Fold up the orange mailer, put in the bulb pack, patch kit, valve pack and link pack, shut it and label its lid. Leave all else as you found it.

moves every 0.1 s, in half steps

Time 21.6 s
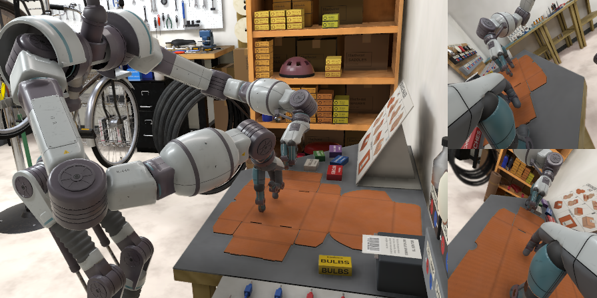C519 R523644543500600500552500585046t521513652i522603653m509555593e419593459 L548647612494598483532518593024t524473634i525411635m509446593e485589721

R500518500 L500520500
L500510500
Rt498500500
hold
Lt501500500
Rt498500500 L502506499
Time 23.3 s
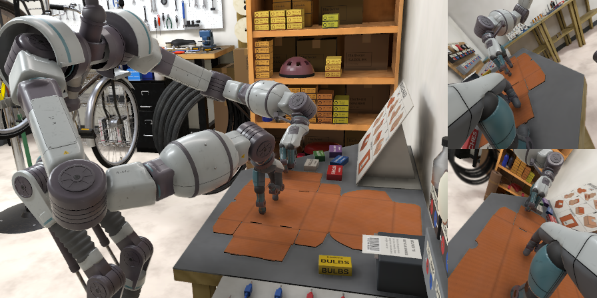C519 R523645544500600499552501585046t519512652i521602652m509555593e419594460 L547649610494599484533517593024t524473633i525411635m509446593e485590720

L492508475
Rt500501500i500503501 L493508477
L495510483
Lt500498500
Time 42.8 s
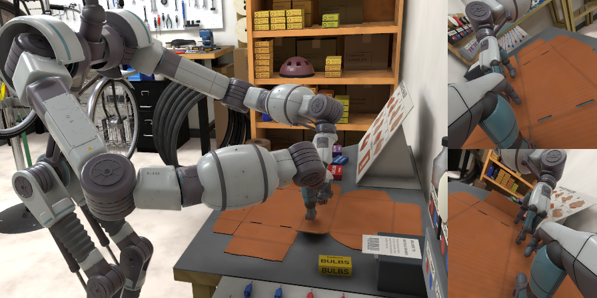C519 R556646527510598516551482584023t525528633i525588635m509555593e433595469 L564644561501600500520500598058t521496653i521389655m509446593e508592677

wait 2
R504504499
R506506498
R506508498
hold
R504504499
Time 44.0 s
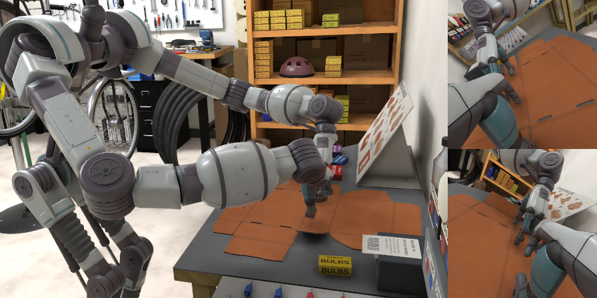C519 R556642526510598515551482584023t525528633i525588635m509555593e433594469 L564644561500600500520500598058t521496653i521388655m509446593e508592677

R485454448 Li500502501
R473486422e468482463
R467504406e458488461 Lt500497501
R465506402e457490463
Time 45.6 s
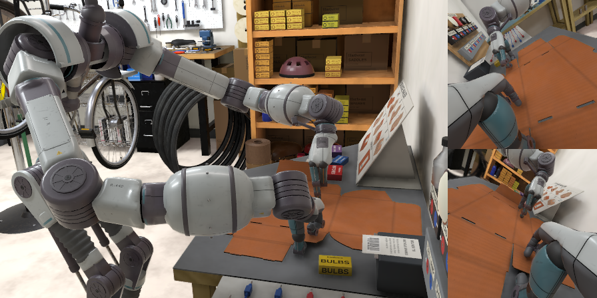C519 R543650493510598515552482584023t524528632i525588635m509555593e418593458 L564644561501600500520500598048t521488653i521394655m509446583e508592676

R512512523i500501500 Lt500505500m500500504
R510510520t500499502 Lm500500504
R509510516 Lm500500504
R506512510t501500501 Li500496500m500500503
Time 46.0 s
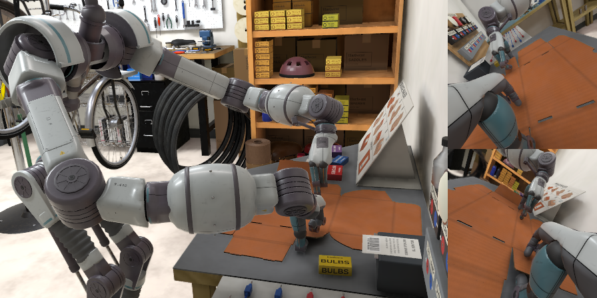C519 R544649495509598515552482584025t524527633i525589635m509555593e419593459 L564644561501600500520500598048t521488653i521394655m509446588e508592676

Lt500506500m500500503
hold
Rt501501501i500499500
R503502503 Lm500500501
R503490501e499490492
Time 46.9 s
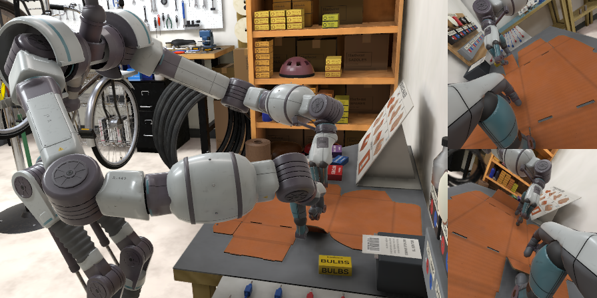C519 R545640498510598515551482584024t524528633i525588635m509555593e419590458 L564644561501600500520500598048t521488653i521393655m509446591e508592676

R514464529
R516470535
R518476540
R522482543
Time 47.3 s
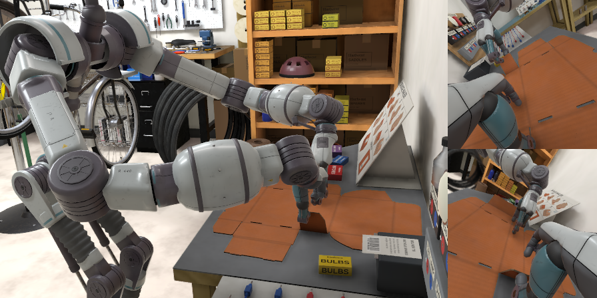C519 R548634505510598516551482584024t524527633i525588635m509555593e422589458 L564644561501600500520500598048t521488653i521393655m509446591e508592676

R523492547e524496512
R523500547e525498514
R521508548e524502516
R520518546
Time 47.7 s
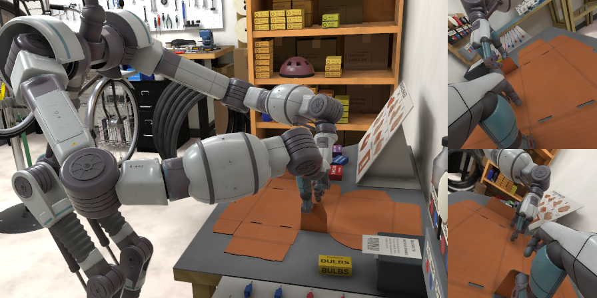C519 R551634515510598516551482584024t524528633i525588635m509555593e427588461 L564644561501600500520500598048t521488653i521393655m509446591e508592676

R521526541
R520532539
R519536536
R516540535
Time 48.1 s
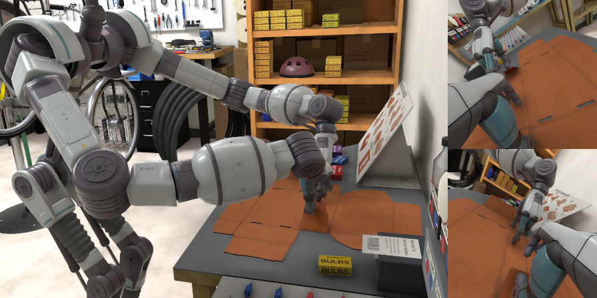C519 R555639522510598516551482584024t524528633i525588635m509555593e431591466 L564644561501600500520500598048t521488653i521393655m509446591e508592676

R515544531
R513548527
R512536519
hold
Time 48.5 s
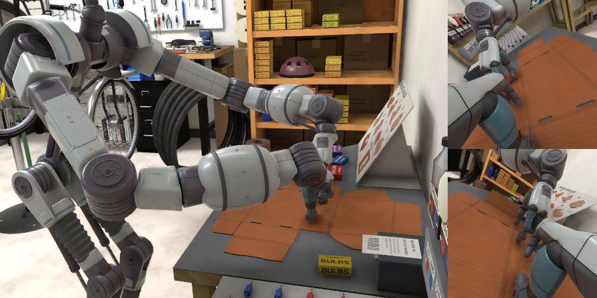C519 R557646527510598516551482584023t524528633i525588635m509555593e433595470 L564644561501600500520500598048t521488653i521393655m509446591e508592676

R504506500500500500500
hold
hold
R504504499
hold
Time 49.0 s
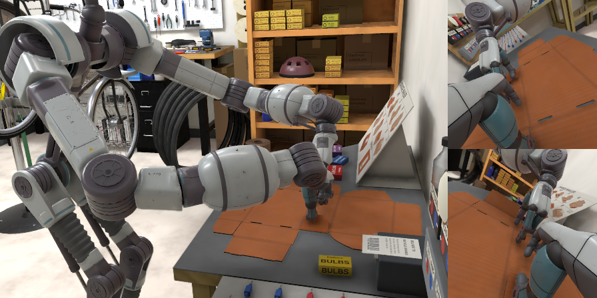C519 R556646527510598516551482584023t524528633i525588635m509555593e433595470 L564644561501600500520500598048t521488653i521393655m509446591e508592676

R499480487
R493450471e491472471
R490424459e486460460 L496508506t500507500m500500501
R485420458 L488478507t500509500i500494500
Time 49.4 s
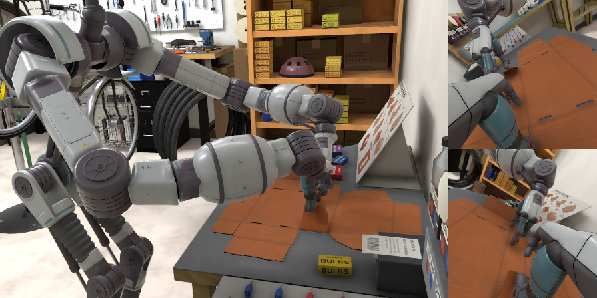C519 R555636522510598515551482584023t524528633i525588635m509555593e431591466 L563644562500600500520500598054t521493653i521391655m509446591e508592677

R472436457 L462466513t500508500i501493500m500500502
R454450450 L433470520
R429476440 L408494528e474502564
R418492434 L405502527i500499500e472504565
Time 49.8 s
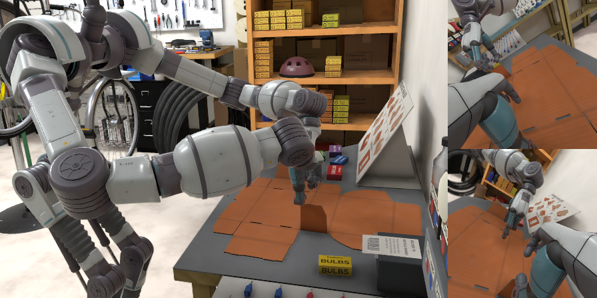C519 R544627511510598515551482584023t524528633i525588635m509555593e423587457 L550639566501600500520500598063t521499653i522385655m509446593e505592686

R413502429 L431516521e477506546
R412510430 L461538511
R416518430 L488542503
R420530431e416490467 L498538501
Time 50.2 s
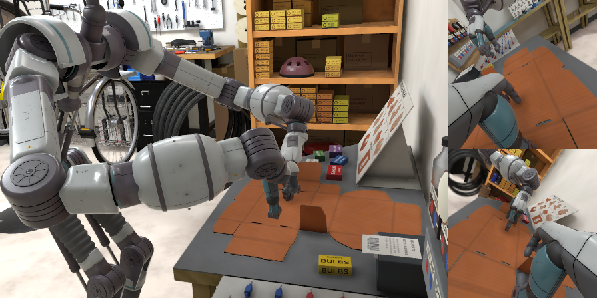C519 R527629497510598515551482584023t524528633i525588635m509555593e404585448 L543644568501600500520500598064t521500653i522385655m509446593e501594693

R424542429e422490473 L500528500
R428548428e426494478
R441556439501494502500e444504488
R456560455501486502500e469510497
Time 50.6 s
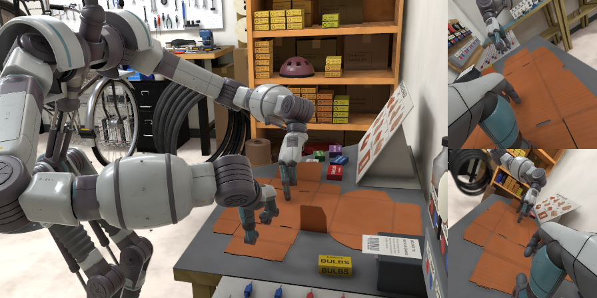C519 R513638484510598516549481585023t524528633i525588635m509555593e389584444 L542644567501600499520500598064t521500653i521386655m509446593e501594692

R474560474501480502500e496514506
R487556490499480503500 Li500499500
R500550500499486503500 Lt501498500
R503544501
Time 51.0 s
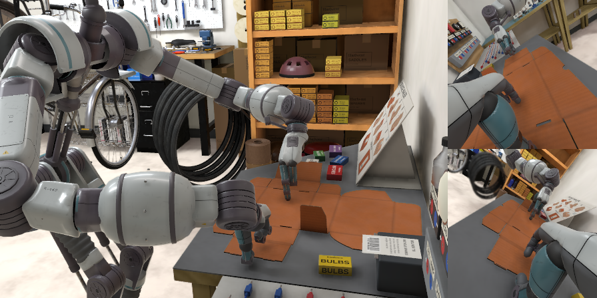C519 R510648482507598517539482590023t524528633i525588635m509555593e390588445 L542644568501600499520500598064t521500653i521385655m509446593e501594692

R507530506 Li500499500
R509514512
R512512519
R511510522 Li501498500
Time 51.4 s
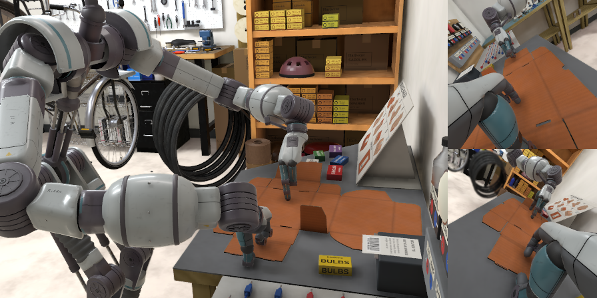C519 R510650484507599516540483590024t524528632i525588635m509555593e391589446 L542645567501600499520501598064t521500653i521385655m509446593e501594692

R509510518502500499500t500499501 Lt502497501
Rt500500501
Rt500501501
Rt500502501 Lt502496501
hold
R508510510t500503500
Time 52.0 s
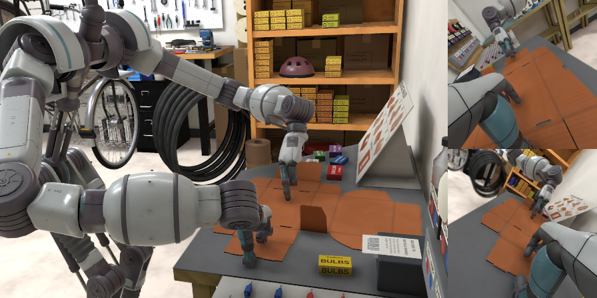C519 R510649485507599515540483590026t524525634i525588635m509555593e391589446 L542644568501600500520500598064t521500653i521385655m509446593e501594692

R507498508t500504500
R510482509 Lt502496501
R510468513t500505499 Li501497500
R511458517t500507498
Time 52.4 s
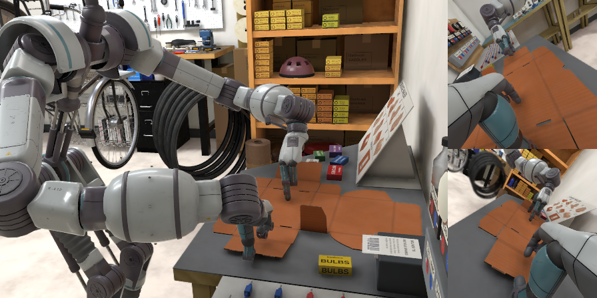C519 R511646485507598516540482590028t525523636i525588635m509555593e391588446 L543644567501600500520500598064t522500654i522385655m509446593e501594692

R512458523t499508497 Lt501496500
R514462529t499509496e511486496 Lt500498500i500501500
R516466535t499509496 Lt500496501i500505501m500500498
R520470539t499510497 Lt500491501i500510501m500501496
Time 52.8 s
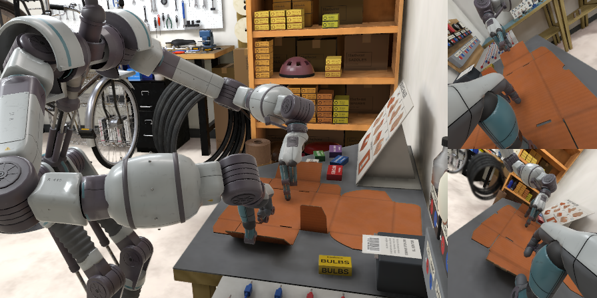C519 R512636489507598516540482590024t524527632i525588635m509555593e392585445 L542644567501600499520500598064t521500654i521386655m509446592e501594692

R522478543 Lt500492501i500507501
R522484543 Lt501489501i501509501m500500496
R522492543 Lt501486501i501513501m500500496
R522496543 Lm500500496
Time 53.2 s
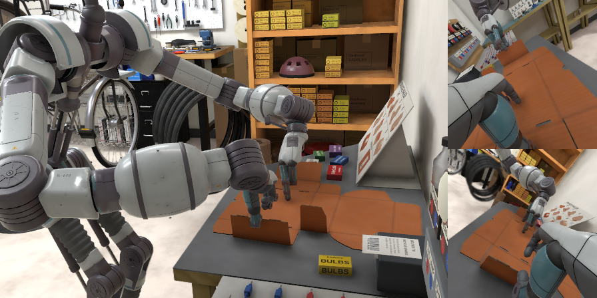C519 R515632497507598516539482590018t524533631i525588635m509555593e396585446 L542644567501600499520500598063t521500654i521386655m509446587e501594692

R522502545t500500502 Lm500500496
R520506539t500498502 Lm500500496
R514508525t500497502 Lt501489501i501511501m500500496
Rt500495502 Lt501492501i501509501m500500496
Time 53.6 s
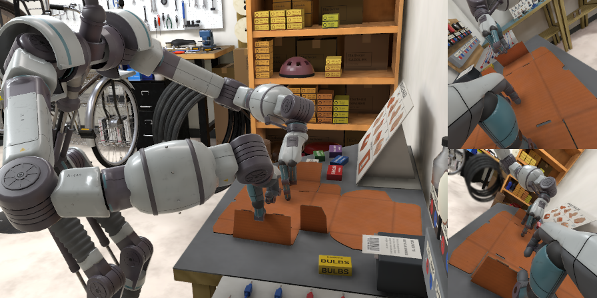C519 R518632504507598517539482590018t524533632i525588635m509555593e400587448 L542644567501600500520500598059t521497654i521387655m509446582e501594692

Rt500495503 Lt500494500i501507500m500499497
Rt500494503 Lt500496500i501505500
Rt500494503 Lt500497500m500498499
Rt500494503 Li501503501m500499500
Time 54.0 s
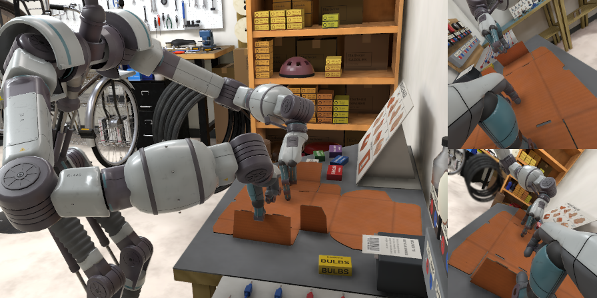C519 R518631504507598517539482590021t524530633i525588635m509555593e400587447 L542644567501600500520500598060t521497654i521387654m509445579e501594692

Rt500494502 Lt500498500i501502501m500500502
Rt500494502 Lt500499500i500501501m500501504
Lm500501505
Rt500495503 Lt500501500i501500500m500501505
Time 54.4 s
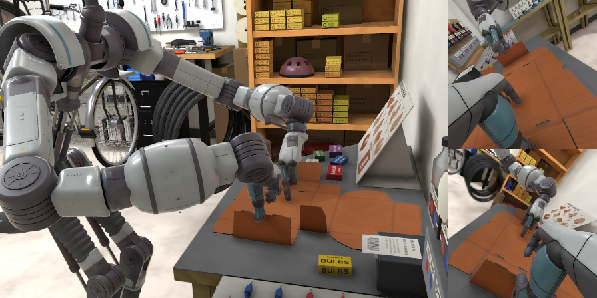C519 R518631504507598516539482590024t524528633i525588635m509555593e400587447 L542644567501600500520500598060t521496653i521387655m509445583e501594692

Lm500500504
R503510497 Lm500500504
R497492482e489486489 Lt500502500i500499500m500500503
R488474464 L501526502m500500503
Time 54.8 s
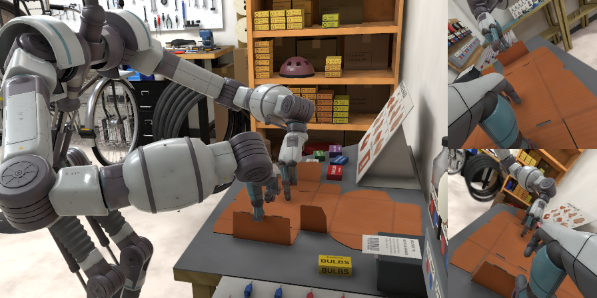C519 R517630502507598516539482590027t524524635i525588635m509555593e399586447 L542644567501600500520500598060t521497653i521387655m509446588e501594692

R470470473 L491500506t500503500i500498500m500500502
R452480500t501502499 L478472511t500505500i500496500m500500503
R435502531t501504498 L448466521t500506500i501495500m500500503
R424512546t500504498 L423476529m500500503
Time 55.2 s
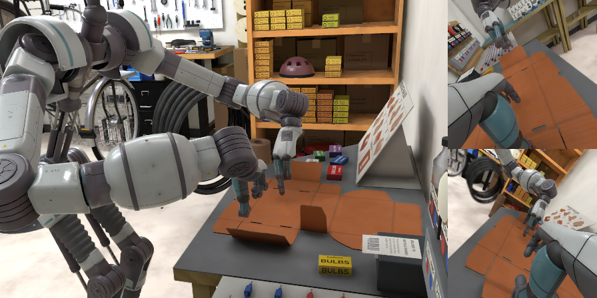C519 R508627503507598517539482590025t524526634i525588635m509555593e391583443 L536640570500600500520500598068t521502653i521382655m509446592e500593696

R419530552 L425514528
R428538546500504500500e440496490 L455532516
R455562529501512502500e451502496 L483546507e488508509
R483580507501518502500e462512502 L497542499
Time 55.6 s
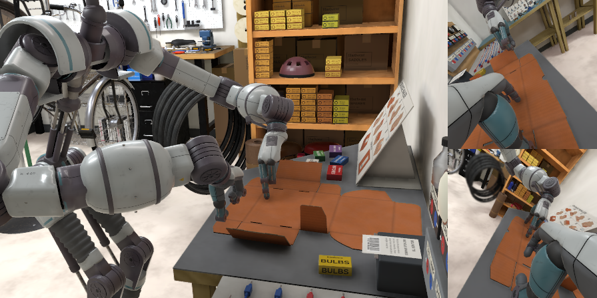C519 R495636511508598516544482588024t524528633i525588635m509555593e379582441 L527645573501600499520500598070t521504653i522381655m509446593e496594702

R499582496503518501500e478520509 L502526499
R502572495502514499500
R507556497500508500500 Lt500498500
R507542501 L503526501i500499500
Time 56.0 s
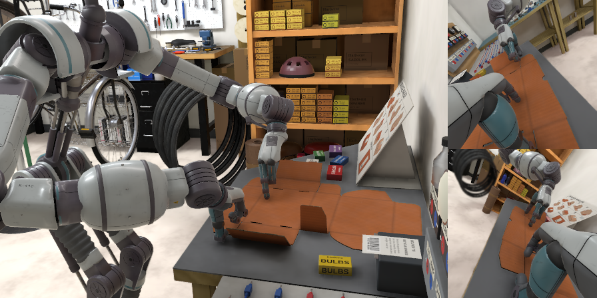C519 R495648510509598516551482584024t524528633i525588635m509555593e375586443 L527645573501600499520501598070t521505653i521382655m509446593e496594703

R507524506
R507514512
R510512520
R511512522t501501501 Lt500497500i500498499
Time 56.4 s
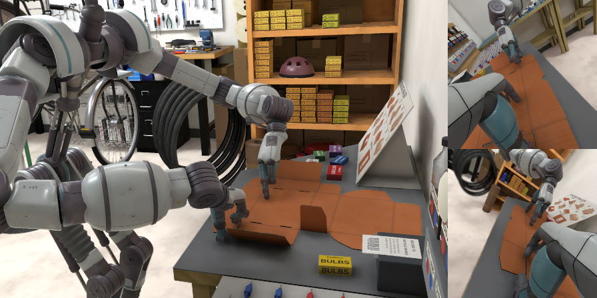C519 R496649512509599515551483584024t523527632i525588635m509555593e377588444 L527645573501600499520501598070t521505653i521382655m509446593e496594703

R509512516
Rt501502501
Lt501496501i501498500
Lt501495501
Rt502503501
R506508510 Lt501495502i501498500
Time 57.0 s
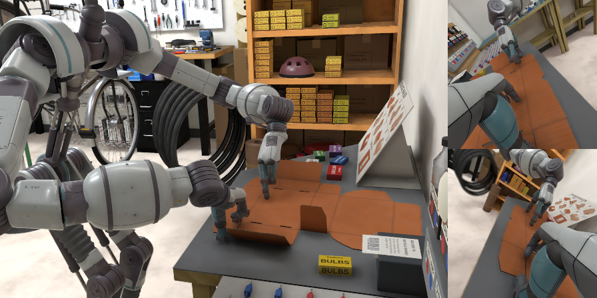C519 R496649512509599514551483584025t523526633i525588635m509555593e378588444 L527645573501600499520501598071t521505653i521381654m509446593e496594703

R506494510t502504501
R507480512t502505500 Lt501495502i501498500
R509464516 Lt501495501
R511452522t502508497
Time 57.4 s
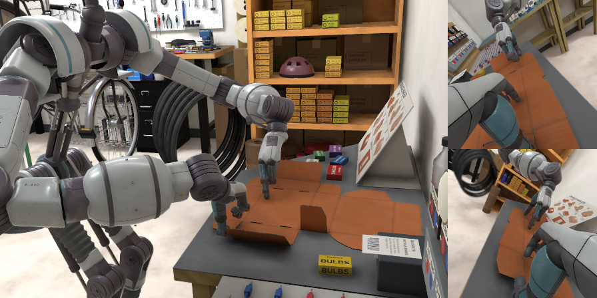C519 R497644513509598515551483584028t524523636i525588635m509555593e378587443 L527645573501600500520500598070t522504654i522381655m509446593e496594703

R514452529 Lt500498500i500502500
R517460536t502510496 Lt500494501i500507501m500500497
R518468545e526498500 Lt500489502i500512502m500501496
R519476548t502510497 Lt500490502i500509502
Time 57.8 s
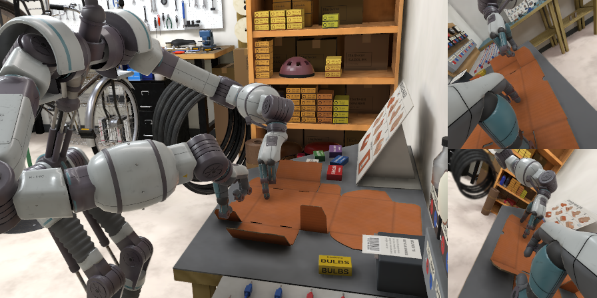C519 R499635519509598515551483584023t524528631i525588635m509555593e382585443 L527645573501600499520501598070t521505654i521383655m509446590e496594703

R523486551 Lt500491501i500507501m500500496
R523496553t502505501 Lt501488501i501511501m500500496
R523504551t502501503 Lt501482502i502517502m500500496
R522512549t501497504 Lm500500496
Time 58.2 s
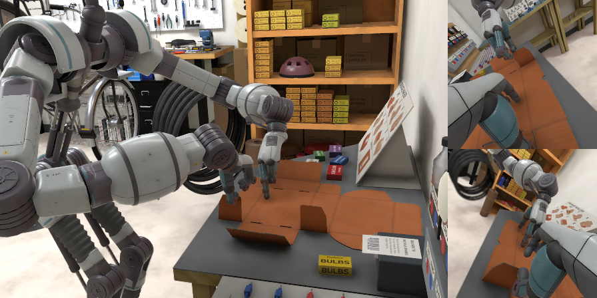C519 R503632528509598515551482584014t525537629i525588635m509555593e389588445 L527645573501600499520501598069t521504653i521382655m509446586e496594702

R521520548t500494505 Lt501486502i501514502m500500496
R520528546t500491505 Lt501489501i501511501m500500496
R521530541t500493503 Lm500500497
R519532538t500494502 Lt500492501m500499497
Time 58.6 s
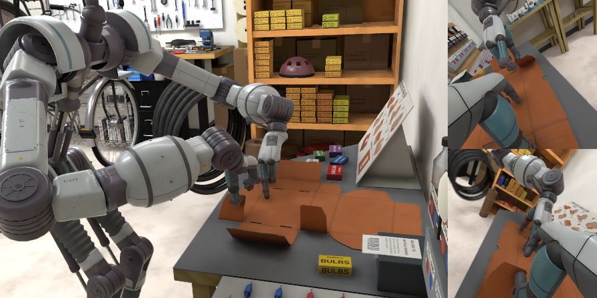C519 R507637538509598516551482584023t525529635i525588635m509555593e395593449 L527644573500600499520500598065t521501654i521385655m509446581e496594702

R518536534t499496501 Lt500493501i500507501
R515540533t499497500 Lt500496501i500504501m500498498
R514544529t499499499e514518518 Lt500498500i500502500m500499500
R511538522e510514513 Lt500499500i500501500m500500502
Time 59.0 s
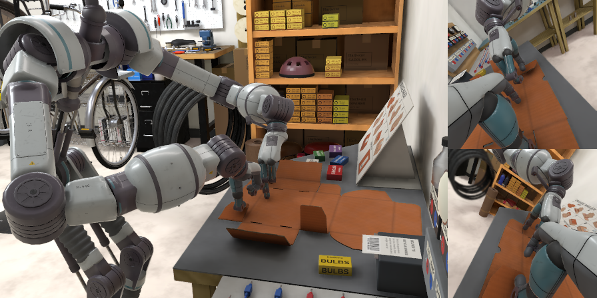C519 R509645544509598516551482584026t524525634i525588635m509555593e399597453 L527644573500600500520500598066t521501654i521385655m509444579e496594702

R508522510t500501499 Lt500496500i500503500
Lt500497500i500502500
Rt500501499 Lt500498500i500501500m500500501
Rt500501499 Lt500499500i501500500m500500502
R502502499t500502500i500499500 Li500499500m500500504
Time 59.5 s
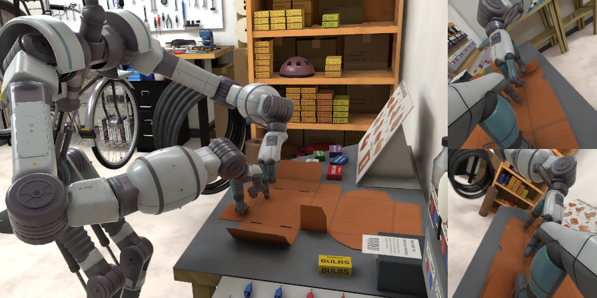C519 R509646545509598516551482584025t524527633i525588635m509555593e399598454 L527644573500600500520500598066t521501653i521384655m509445582e496594702

R499484487t500505500i501495500 Lt501500500m500501505
R493462473 L503524501i500498500m500501504
R487450458t500504500i501495500 L504502500t500502500i500497500m500500504
R483458451i500495500 L507476495501502502500t500506500i500493500m500500505
